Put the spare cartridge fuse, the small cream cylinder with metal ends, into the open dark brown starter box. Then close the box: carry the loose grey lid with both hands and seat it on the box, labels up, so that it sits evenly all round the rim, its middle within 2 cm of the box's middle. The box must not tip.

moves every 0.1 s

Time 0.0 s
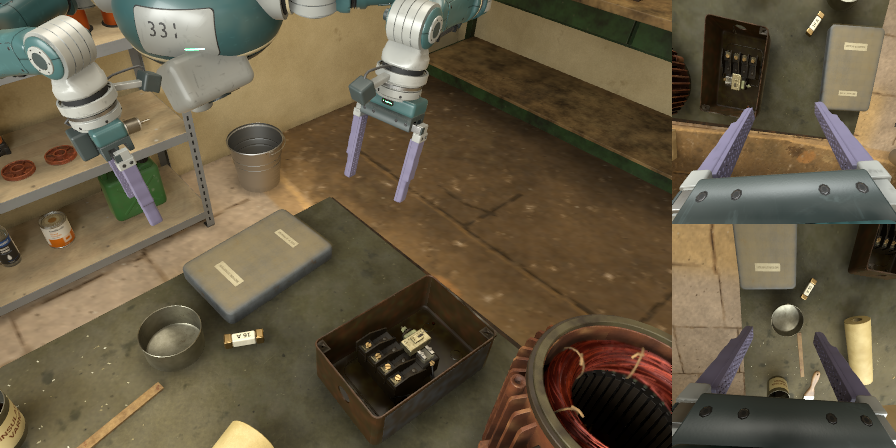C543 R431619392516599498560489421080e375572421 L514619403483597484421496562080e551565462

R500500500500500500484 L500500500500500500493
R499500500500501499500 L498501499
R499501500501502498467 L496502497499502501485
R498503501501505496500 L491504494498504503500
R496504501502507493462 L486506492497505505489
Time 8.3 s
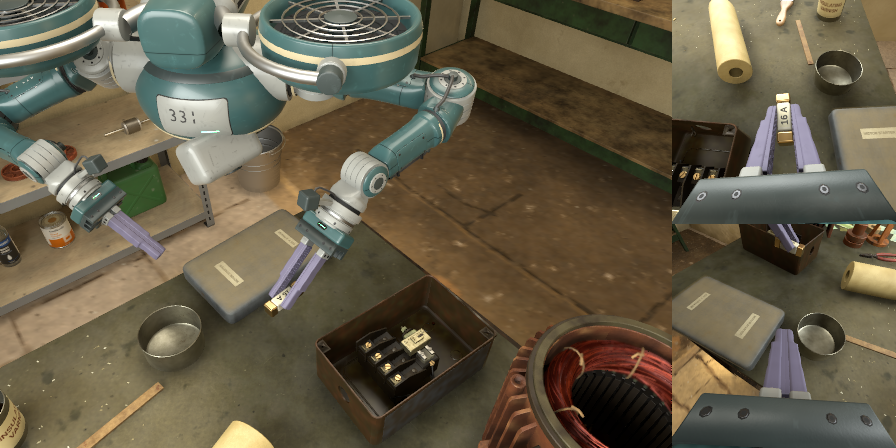C543 R425656404575557467461499408000e339624460 L479657379446565447428496569017e548606451

L532500499503480500500
L531499499502480499500
L531499500502481499500
L532500499502481499500
L532501500503481499500
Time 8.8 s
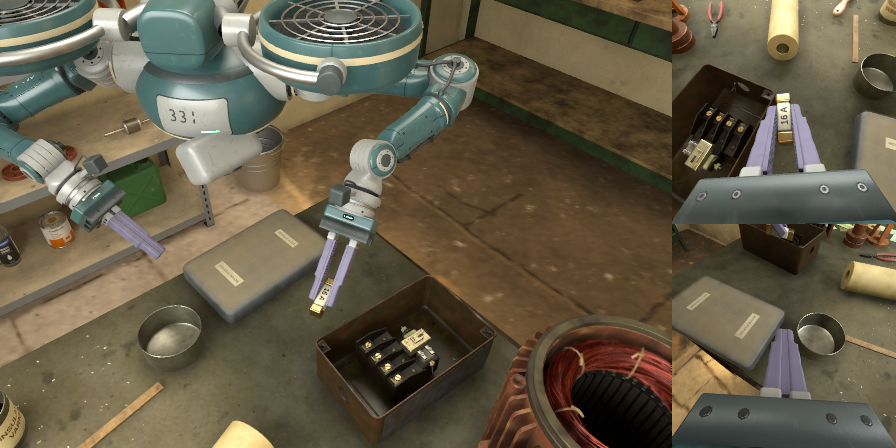C543 R425656404575557467461499408000e339624460 L494656379466568435410495543017e550604459

L531500501503481499500
L532500501502481499500
L532500501502481499500
L532500501502481499500
L532499501503481499500
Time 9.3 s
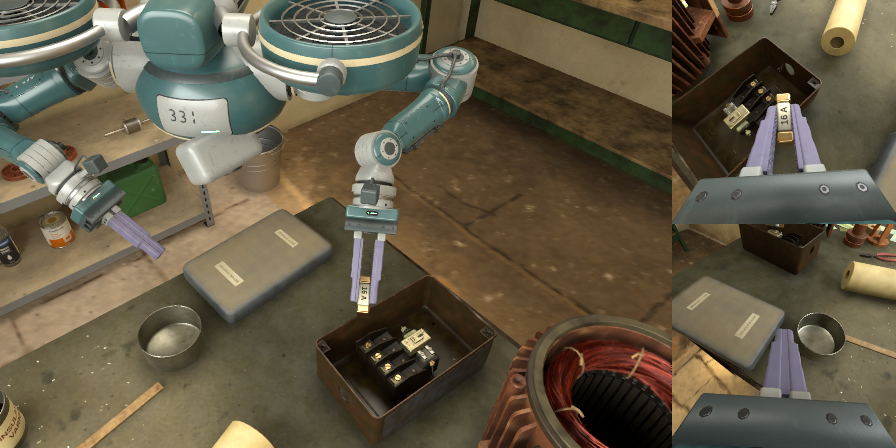C543 R425656404575557467461499408000e339624460 L510657379490571431401496510017e551603463

L532499501503481498500
L531500502502481498500
L531500502502481499500
L532500503502481499500
L532499502502481499500
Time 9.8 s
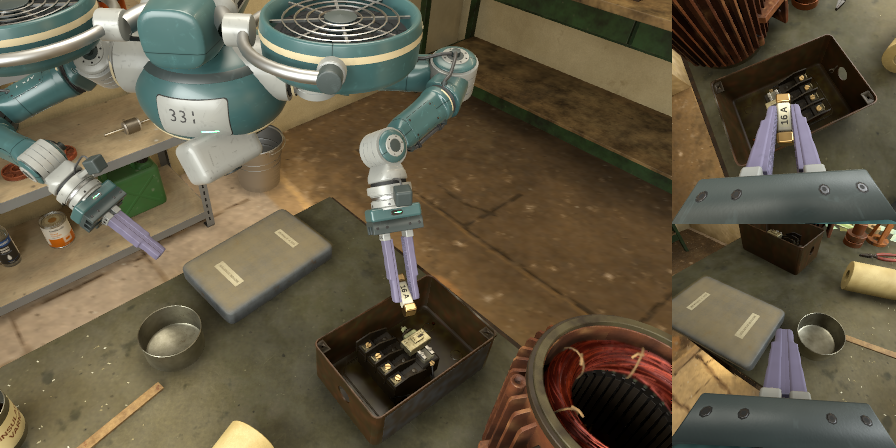C543 R425656404575557467461499408000e339624460 L529656380518574436404498472017e551603463

L531500503502482499500
L527500503502484499500
L523500503502486499500
L516500502502489499500
L511500501501493499500
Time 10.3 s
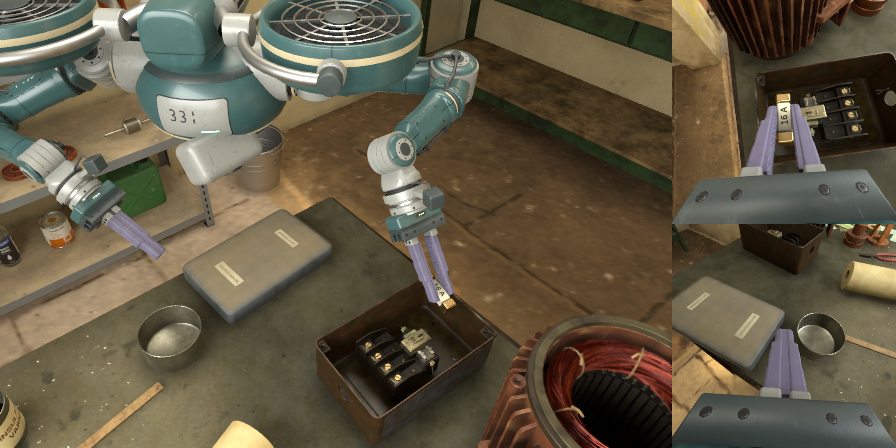C543 R425656404575557467461499408000e339624460 L542656381535576446416501446017e551603460

hold
L502500500500499500500
L500500500
hold
hold
L500504500501500500500
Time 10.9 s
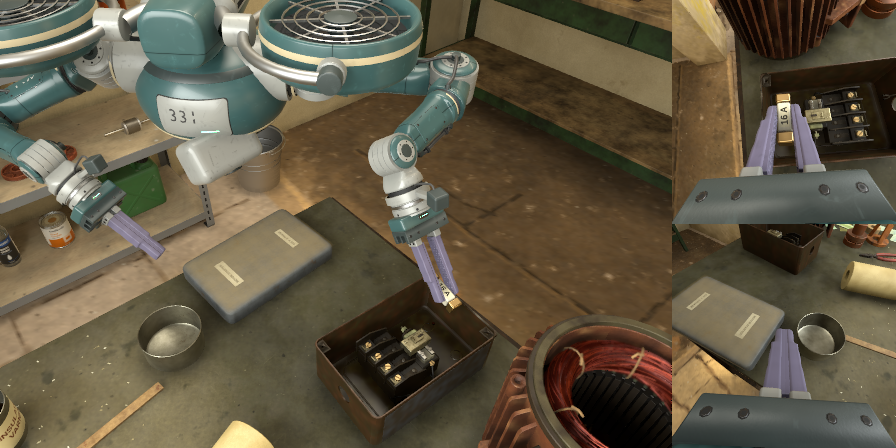C543 R425656404575557467461499408000e339624460 L544656381537576447417502444017e551603459

L500509500502500501500
L500518500504500503500
L500525500506500504500
L499531500507500505500
L499534501508500506500
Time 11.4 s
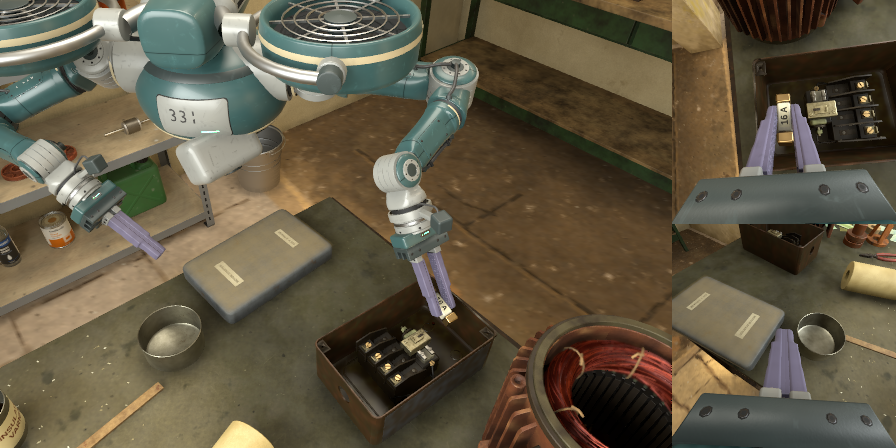C543 R425656404575557467461499408000e339624460 L543667381533582454417502444017e550605456

L499533501508500506500
L499529500506500504500
L499523500504500503500
L500517501
L500512501
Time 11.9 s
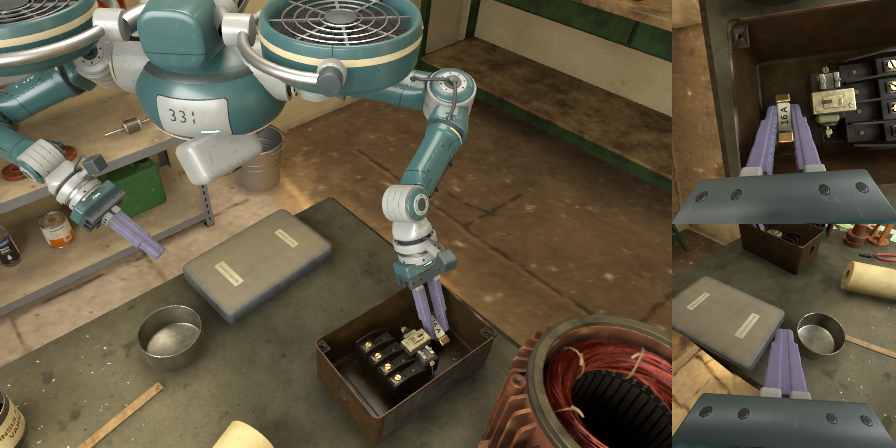C543 R425656404575557467461499408000e339624460 L543681381527589462417502444017e548608451

L500509500500500500500
L499509501
L500508501501500500512
L500504500501500500500
hold
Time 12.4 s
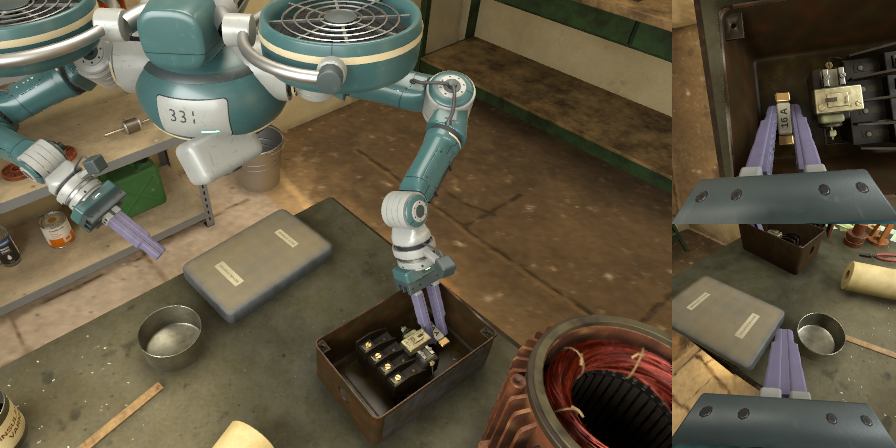C543 R425656404575557467461499408000e339624460 L543684381527588462417501444018e548609450

hold
hold
hold
hold
hold
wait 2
